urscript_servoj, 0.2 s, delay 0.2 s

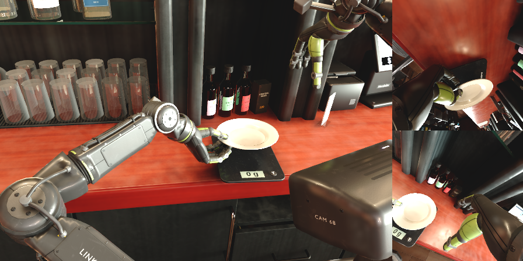R joints 147 18 -98 61 -73 98 -137, 470 -98 1366, 0 0 -100, 100 0 0, 96, tips 15 -12 123, 21 106 124, 4 106 125, -13 107 122, -28 104 102. L joints 125 53 -103 105 130 -54 157, 486 79 1178, 34 -94 -9, 4 -9 100, 0, tips 15 -42 122, 19 -56 124, 3 -56 123, -12 -56 120, -27 -57 108. Torso joints 378. Camera -146 256 1628, 83 -13 -55, -14 -99 3
servoj([2.5598, 0.3122, -1.7031, 1.0695, -1.2723, 1.7068, -2.3838]) # right
rq_move(0) # right
set_thumb([0.015, -0.012, 0.123]) # right
set_index([0.021, 0.106, 0.124]) # right
set_middle([0.004, 0.106, 0.125]) # right
set_ring([-0.013, 0.107, 0.122]) # right
set_little([-0.028, 0.104, 0.102]) # right
servoj([2.1730, 0.9233, -1.8035, 1.8320, 2.2774, -0.9411, 2.7445]) # left
rq_move(255) # left
set_thumb([0.015, -0.042, 0.122]) # left
set_index([0.019, -0.056, 0.124]) # left
set_middle([0.003, -0.056, 0.123]) # left
set_ring([-0.012, -0.056, 0.120]) # left
set_little([-0.027, -0.057, 0.108]) # left
set_torso([0.378])

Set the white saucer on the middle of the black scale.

servoj([2.5596, 0.3146, -1.7031, 1.0734, -1.2723, 1.7057, -2.3821]) # right
servoj([2.2322, 0.8319, -1.8625, 1.7793, 2.2610, -1.0544, 2.7863]) # left
set_thumb([0.020, -0.069, 0.108]) # left
set_index([0.020, -0.038, 0.116]) # left
set_middle([0.004, -0.050, 0.120]) # left
